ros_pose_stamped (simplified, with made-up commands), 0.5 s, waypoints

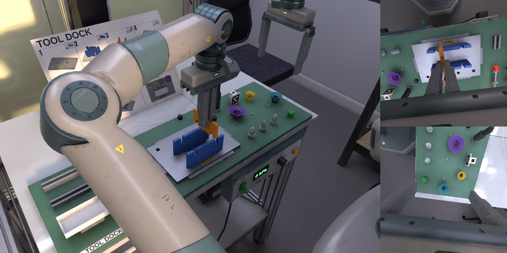R 554 -317 1050, 0 0 -100, 100 2 0, 128. L 514 1 989, 0 0 -100, -2 100 0, 7. Base. Camera 60 400 1485, 60 -46 -65, -60 -80 2
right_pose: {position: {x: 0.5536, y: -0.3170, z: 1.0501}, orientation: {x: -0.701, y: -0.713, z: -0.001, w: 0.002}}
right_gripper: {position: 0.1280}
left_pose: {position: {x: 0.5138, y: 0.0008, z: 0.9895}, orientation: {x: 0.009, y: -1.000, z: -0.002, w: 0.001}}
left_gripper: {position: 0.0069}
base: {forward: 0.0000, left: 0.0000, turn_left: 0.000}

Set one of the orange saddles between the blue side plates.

right_pose: {position: {x: 0.5537, y: -0.3164, z: 1.0504}, orientation: {x: -0.701, y: -0.713, z: -0.001, w: 0.002}}
left_pose: {position: {x: 0.5150, y: -0.0170, z: 0.9738}, orientation: {x: 0.009, y: -1.000, z: 0.002, w: -0.002}}
left_gripper: {position: 0.0000}
base: {forward: -0.0001, left: 0.0001, turn_left: 0.000}
